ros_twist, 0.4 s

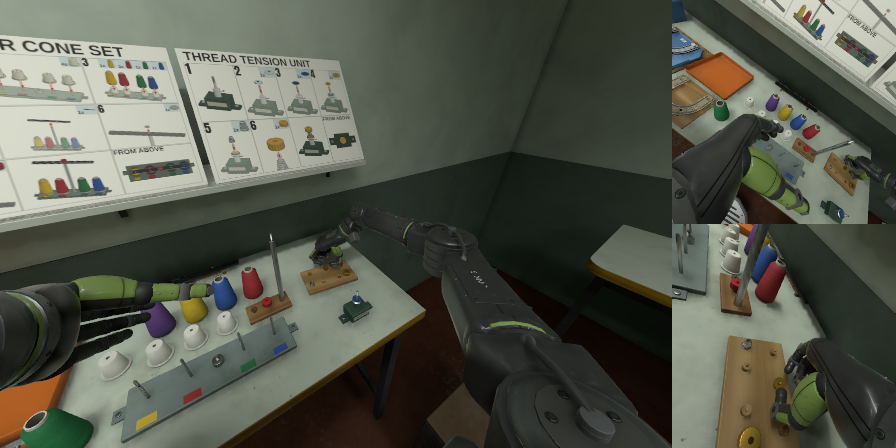R 604 -359 808, -3 9 -100, 65 76 5, 12, tips 18 28 106, 17 66 108, 6 43 74, -10 40 66, -21 39 60. L 377 6 1105, 33 -74 -58, -72 -60 36, 96, tips 15 12 123, 21 -106 124, 4 -106 125, -13 -107 122, -28 -104 102. Base. Camera 97 -53 1322, 71 -49 -51, -57 -82 0

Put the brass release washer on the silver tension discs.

right_twist: {linear: {x: -0.001, y: 0.000, z: -0.026}, angular: {x: 0.00, y: 0.00, z: 0.00}}
right_gripper: {position: 0.012}
right_thumb: {thumb_x: 0.000, thumb_y: 0.000, thumb_z: 0.000}
right_index: {index_x: 0.000, index_y: 0.000, index_z: 0.000}
right_middle: {middle_x: 0.000, middle_y: 0.000, middle_z: 0.000}
right_ring: {ring_x: 0.000, ring_y: 0.000, ring_z: 0.000}
right_little: {little_x: 0.000, little_y: 0.000, little_z: 0.000}
left_twist: {linear: {x: 0.000, y: 0.000, z: 0.000}, angular: {x: 0.00, y: 0.00, z: 0.00}}
left_gripper: {position: 0.096}
left_thumb: {thumb_x: 0.000, thumb_y: 0.000, thumb_z: 0.000}
left_index: {index_x: 0.000, index_y: 0.000, index_z: 0.000}
left_middle: {middle_x: 0.000, middle_y: 0.000, middle_z: 0.000}
left_ring: {ring_x: 0.000, ring_y: 0.000, ring_z: 0.000}
left_little: {little_x: 0.000, little_y: 0.000, little_z: 0.000}
cmd_vel: {linear: {x: 0.000, y: 0.000}, angular: {z: 0.000}}
